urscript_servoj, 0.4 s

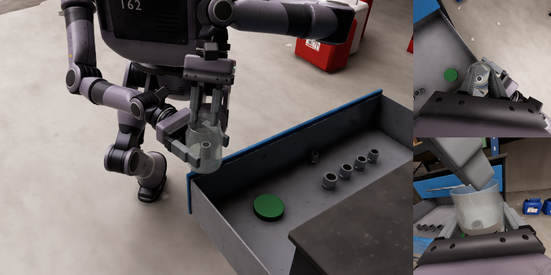R joints 44 -12 -59 70 -155 18 7, 508 253 211, 51 86 -8, 86 -51 0, 81. L joints 97 52 -81 111 -105 87 57, 502 240 289, 47 -1 -88, -2 -100 0, 31. Torso joints 196. Camera 1099 378 742, -75 -17 -64, -22 98 0
servoj([0.7761, -0.2130, -1.0289, 1.2170, -2.7002, 0.3064, 0.1217]) # right
rq_move(36) # right
servoj([1.6910, 0.9135, -1.4053, 1.9342, -1.8248, 1.5185, 0.9873]) # left
rq_move(172) # left
set_torso([0.196])

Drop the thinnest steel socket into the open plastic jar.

servoj([0.7749, -0.2129, -1.0281, 1.2187, -2.7014, 0.3070, 0.1216]) # right
rq_move(60) # right
servoj([1.7057, 0.9202, -1.3906, 1.9270, -1.7975, 1.5358, 0.9833]) # left
